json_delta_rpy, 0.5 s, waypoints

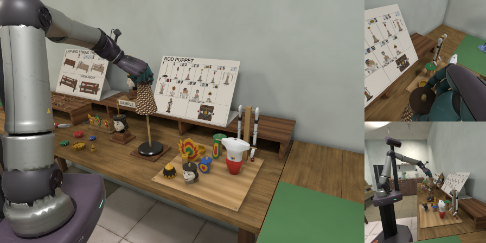R 190 548 320, 8 45 -89, 98 -18 1, 29, tips 14 16 124, 14 76 125, 6 45 63, -10 43 56, -22 41 51. Base. Camera 446 -421 592, -10 90 -42, 99 9 -4

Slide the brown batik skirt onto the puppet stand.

{"arm": {"position": {"x": 0.2, "y": -0.4, "z": -126.3}, "rotation": {"roll": 0.2, "pitch": 0.4, "yaw": 0.0}, "grip": 0.14, "thumb": {"thumb_x": 2.0, "thumb_y": 26.9, "thumb_z": -6.0}, "index": {"index_x": 4.0, "index_y": -25.7, "index_z": -6.1}, "middle": {"middle_x": 0.0, "middle_y": -0.7, "middle_z": -0.1}, "ring": {"ring_x": 0.2, "ring_y": -0.5, "ring_z": 0.1}, "little": {"little_x": 0.6, "little_y": -0.5, "little_z": 0.3}}}
